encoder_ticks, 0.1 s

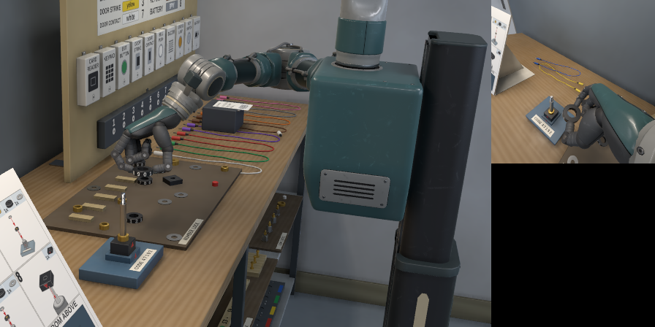R joints 78 65 -79 135 65 -55 68, 424 -54 160, -11 40 -91, 96 29 1, 20, tips 18 22 106, 17 70 108, 6 44 63, -10 43 56, -22 42 51. Torso joints 642. Base. Camera 16 1088 605, 17 -93 -32, -98 -20 6
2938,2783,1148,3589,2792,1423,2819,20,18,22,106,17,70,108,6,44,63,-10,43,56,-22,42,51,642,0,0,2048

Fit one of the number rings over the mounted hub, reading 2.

2937,2656,1143,3600,2651,1296,3047,5,18,27,105,18,62,105,6,44,63,-10,43,56,-22,42,51,642,0,0,2048
